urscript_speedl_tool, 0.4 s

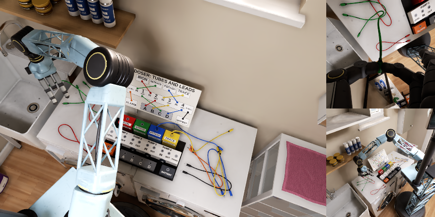R -487 1029 677, 4 100 -9, 58 -10 -81, 3, tips 0 -16 157, 30 95 176, 0 11 160, -30 101 174. Base. Camera 1401, 4 88 48, 100 -5 0

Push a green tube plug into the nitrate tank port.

speedl(in_tool([0.005, 0.039, -0.165, 0.00, 0.00, 0.04]), a=5)
rq_move(255)
set_thumb([0.000, 0.000, 0.000])
set_index([0.000, 0.000, 0.000])
set_middle([0.000, 0.000, 0.000])
set_ring([0.000, 0.000, 0.000])
set_base([0.000, 0.000, 0.000])
